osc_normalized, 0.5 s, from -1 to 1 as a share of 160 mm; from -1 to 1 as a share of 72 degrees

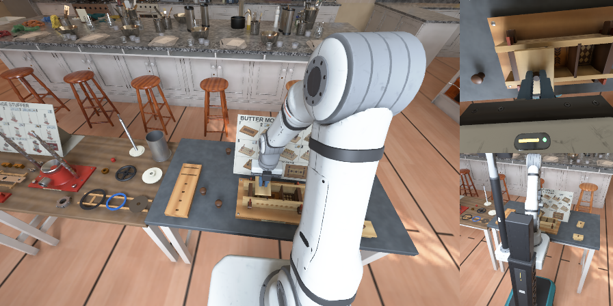R 442 56 936, 0 -1 -100, -2 -100 1, 11. Base. Camera 4 157 1563, 69 6 -72, 8 -100 0

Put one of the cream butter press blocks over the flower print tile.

[-0.013, 0.047, -0.054, 0.000, 0.000, 0.000, 1.00, 0.000, 0.000, 0.000]
